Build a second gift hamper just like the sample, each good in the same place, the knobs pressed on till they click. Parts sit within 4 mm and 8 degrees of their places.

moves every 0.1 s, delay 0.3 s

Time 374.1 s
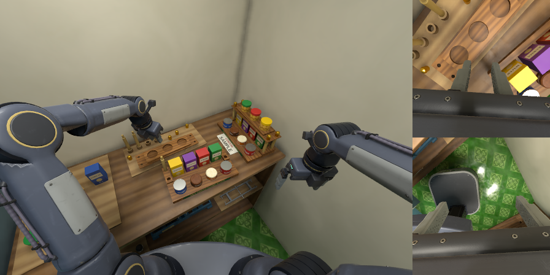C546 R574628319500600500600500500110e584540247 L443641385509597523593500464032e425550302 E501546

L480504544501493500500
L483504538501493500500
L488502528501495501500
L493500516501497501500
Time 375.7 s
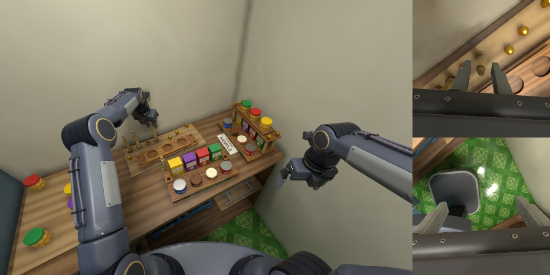C546 R574628319500600500600500500110e584540246 L428654418504597525598500482032e428577327 E501546

L500499499500500500468
hold
L500499499
hold
hold
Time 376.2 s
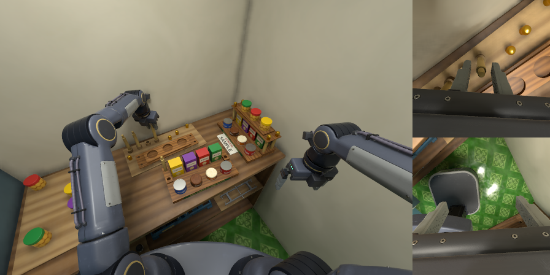C546 R574628319500600500600500500110e584540246 L428656418504597525598500482032e427577328 E501546

hold
hold
hold
L500490499
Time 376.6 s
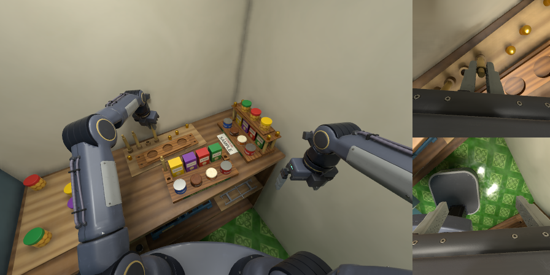C546 R574628319500600500600500500110e584540246 L428656418504597525598500482014e427577328 E501546

L501479499
L507467498
L516465495
L532474492
L547489488e515485494
L555497487e518486495
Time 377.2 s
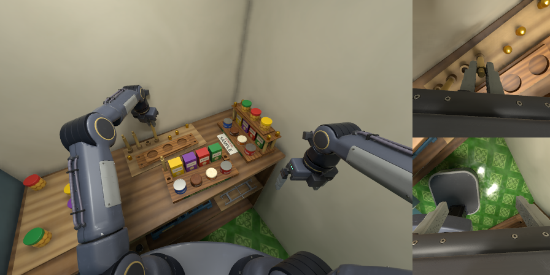C546 R574628319500600500600500500110e584540246 L429649418505597525598500482014e428575326 E501546

L554498487
L556497486
L555497486
L555497486
